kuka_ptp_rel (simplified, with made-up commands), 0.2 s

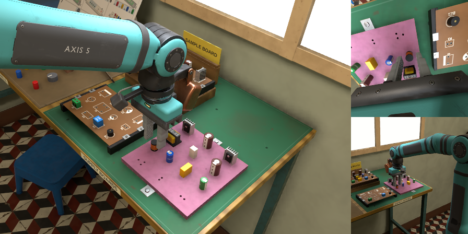R joints -1 -4 116 0 68 -1, 596 7 33, 0 0 -100, -3 100 0, 32. Camera 219 -410 561, 56 53 -63, 73 -68 7

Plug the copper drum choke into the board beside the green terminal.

PTP_REL {A1 0.00, A2 0.19, A3 0.54, A4 0.00, A5 -0.74, A6 0.00}
